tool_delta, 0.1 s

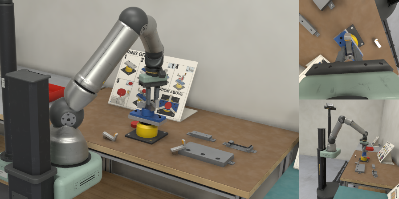R 38 672 1935, 0 100 0, -88 0 -47, 24. Base. Camera 1691, 1 32 95, 100 -4 0

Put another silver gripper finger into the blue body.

R500500495500500500506 B500500500
